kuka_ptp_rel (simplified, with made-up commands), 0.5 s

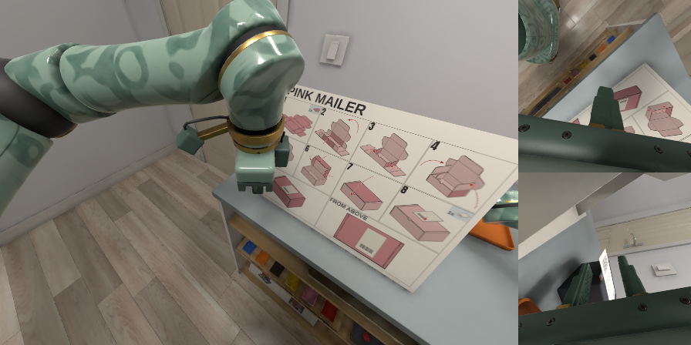R joints -54 102 39 99 23 44 -57, 576 -325 86, 63 77 -10, 6 8 99, 39. L joints 118 17 -80 113 -124 122 -34, 432 19 158, 14 0 -99, 99 3 14, 0. Torso joints 192. Base. Head 3 44. Camera 216 4 407, 71 4 -70, 6 -100 0

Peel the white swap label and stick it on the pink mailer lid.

R: PTP_REL {A1 1.01, A2 1.57, A3 -2.55, A4 -0.31, A5 3.01, A6 0.85, A7 -2.96}
L: PTP_REL {A1 0.05, A2 -0.01, A3 0.02, A4 -0.02, A5 0.03, A6 0.03, A7 -0.03}
